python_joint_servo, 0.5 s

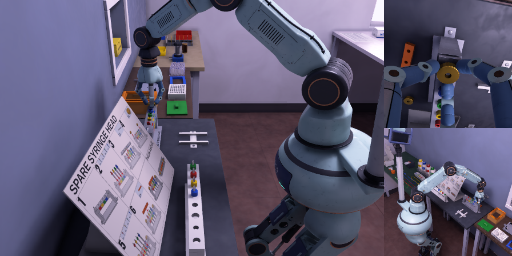R joints 32 40 78 5 55 168, 489 -311 922, 0 0 -100, -92 38 0, 27, tips 0 -21 146, 18 11 147, -20 10 146. Torso joints 273. Base. Camera 401 822 1452, -5 -87 -49, -100 5 1
arm.servo_j([0.555, 0.706, 1.369, 0.092, 0.955, 2.932])
arm.gripper.move(0.027)
arm.move_thumb(0.000, -0.021, 0.146)
arm.move_index(0.018, 0.011, 0.147)
arm.move_middle(-0.020, 0.010, 0.146)
torso.move(0.273)
base.move(0.000, 0.000, 0.000)

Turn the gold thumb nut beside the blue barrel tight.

arm.servo_j([0.557, 0.702, 1.364, 0.095, 0.966, 2.466])
arm.gripper.move(0.040)
arm.move_thumb(0.000, -0.028, 0.146)
arm.move_index(0.025, 0.014, 0.147)
arm.move_middle(-0.024, 0.014, 0.146)
